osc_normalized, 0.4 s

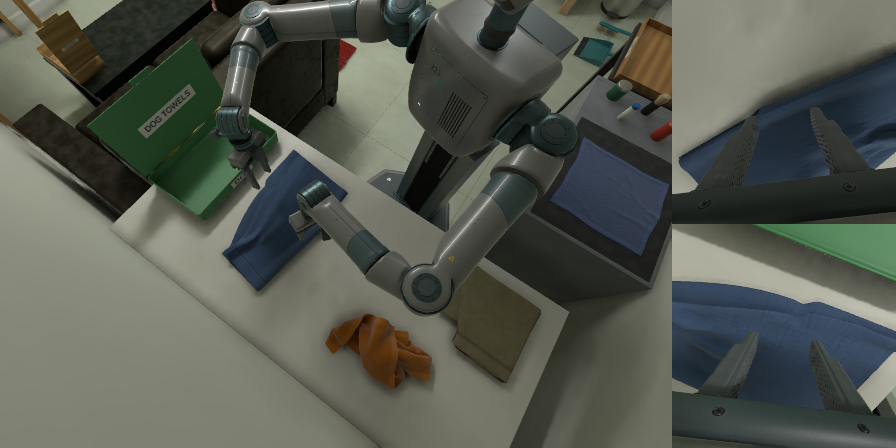R 585 -270 118, -2 19 -98, -87 -48 -7, 63. L 560 -14 119, 6 -5 -100, 100 -6 7, 64. Base. Camera 716 285 1112, -22 -25 -94, -80 60 3

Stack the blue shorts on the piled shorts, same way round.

[0.047, 0.076, -0.143, -0.071, 0.072, -0.356, 0.01, -0.060, -0.042, -0.147, -0.113, 0.069, 0.321, 0.00, 0.000, 0.000, 0.000]
